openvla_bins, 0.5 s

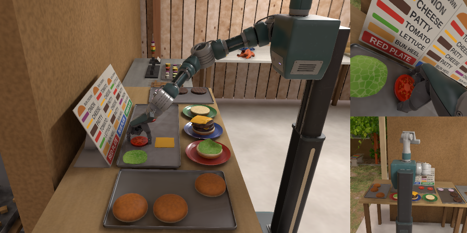R -158 104 1211, -2 90 44, -97 -12 21, 56, tips 15 -2 124, 15 96 125, 6 44 74, -10 40 66, -22 39 60. Base. Camera 639, 2 -90 -43

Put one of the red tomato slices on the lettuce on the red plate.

128 133 130 128 128 128 92 128 137 122 129 118 120 128 128 127 128 128 127 128 128 127 128 128 128
